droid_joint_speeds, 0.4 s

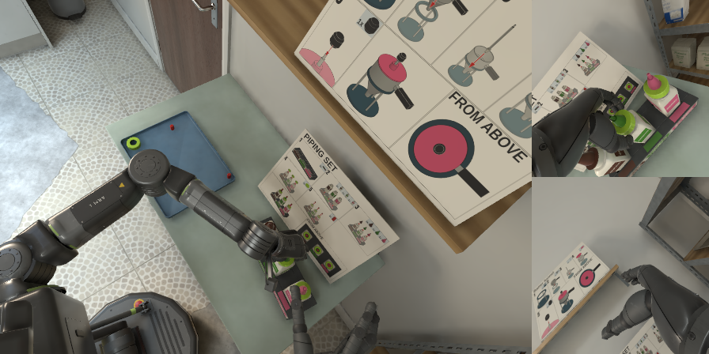R joints 69 -1 -2 121 11 -80 84, 530 -122 553, 63 77 11, 73 -63 26, 96, tips 15 -12 123, 21 106 124, 4 106 125, -13 107 122, -28 104 102. L joints 100 20 -91 82 66 -66 51, 606 11 151, 0 0 -100, -96 29 0, 53, tips 15 -13 124, 23 -81 125, 6 -81 126, -10 -39 64, -22 -40 57. Torso joints 238. Base. Camera 359 -83 1067, 30 34 -89, 88 -45 13

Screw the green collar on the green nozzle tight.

[0.00, 0.00, 0.00, 0.00, 0.00, 0.00, 0.00, 0.00, 0.000, 0.000, 0.000, 0.000, 0.000, 0.000, 0.000, 0.000, 0.000, 0.000, 0.000, 0.000, 0.000, 0.000, 0.000, 0.05, -0.63, -0.09, -0.60, -0.14, -1.16, 1.75, 0.45, 0.000, 0.000, 0.000, 0.000, 0.000, 0.000, 0.000, 0.000, 0.000, 0.000, -0.003, 0.004, -0.001, 0.000, 0.007, 0.000, 0.000, 0.000, 0.000]
